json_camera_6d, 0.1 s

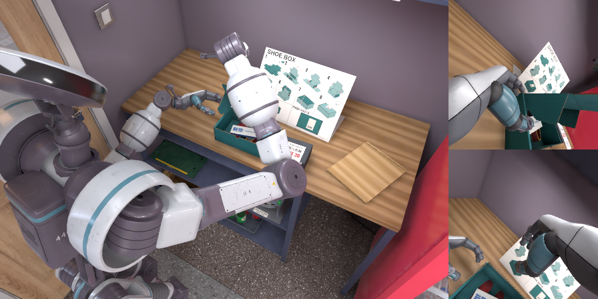R 60 -311 1254, 15 49 86, 24 -86 45, 44, tips 21 26 153, 30 90 154, 5 90 155. L -32 -192 1446, 84 48 -26, -52 55 -66, 73, tips 21 -12 153, 30 -105 155, 6 -105 154. Base. Camera 1953, -6 -64 -77
{"right": {"position": [0.060, -0.311, 1.254], "rotation": [-0.959, -0.137, 0.250, 0.240, -0.862, 0.447], "gripper": 0.044, "thumb": [0.021, 0.026, 0.153], "index": [0.030, 0.090, 0.154], "middle": [0.005, 0.090, 0.155]}, "left": {"position": [-0.032, -0.192, 1.446], "rotation": [0.170, -0.688, -0.706, -0.515, 0.548, -0.659], "gripper": 0.073, "thumb": [0.021, -0.012, 0.153], "index": [0.030, -0.105, 0.155], "middle": [0.006, -0.105, 0.154]}, "base": [0.000, 0.000, 0.000]}

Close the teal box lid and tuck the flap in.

{"right": {"position": [0.060, -0.311, 1.253], "rotation": [-0.959, -0.137, 0.249, 0.239, -0.862, 0.447], "gripper": 0.044, "thumb": [0.021, 0.025, 0.153], "index": [0.030, 0.090, 0.154], "middle": [0.005, 0.090, 0.154]}, "left": {"position": [-0.023, -0.189, 1.449], "rotation": [0.168, -0.711, -0.683, -0.510, 0.530, -0.677], "gripper": 0.092, "thumb": [0.021, -0.001, 0.153], "index": [0.030, -0.116, 0.155], "middle": [0.006, -0.116, 0.154]}, "base": [0.000, 0.000, 0.000]}
